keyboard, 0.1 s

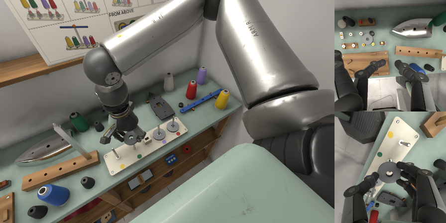R -136 489 277, 0 100 3, -94 -1 35, 49, tips 0 -36 145, 23 23 146, 0 31 146, -23 21 147. L -536 397 98, -13 95 27, 91 0 42, 20, tips 0 19 145, 23 -102 129, 0 -18 147, -23 -102 129. Base. Camera 611, 0 78 63, 100 0 0

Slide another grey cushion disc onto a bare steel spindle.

R> f12 x15 ring 0 -1 0
